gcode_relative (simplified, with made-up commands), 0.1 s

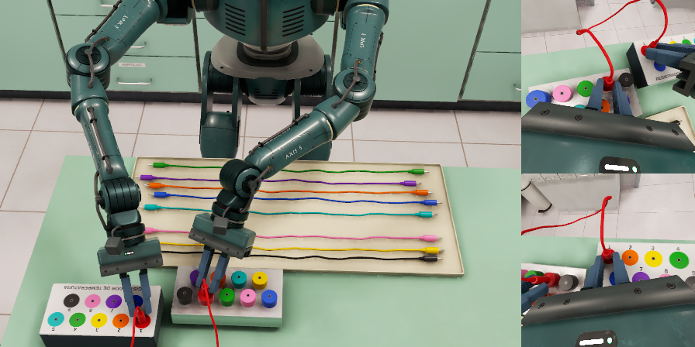R 749 -199 76, 67 20 -72, 28 -96 0, 18. L 695 -80 83, 61 -27 -74, -40 -92 0, 18. Base. Camera 1357 53 1114, -68 -3 -74, -5 100 0

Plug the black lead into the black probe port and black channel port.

T1 G91 G1 X-11.9 Y-3.5 Z11.7 A-1.4 B1.1 C0.9 S17.6
T2 G91 G1 X-11.1 Y5.1 Z12.3 A1.3 B1.0 C-0.9 S17.6
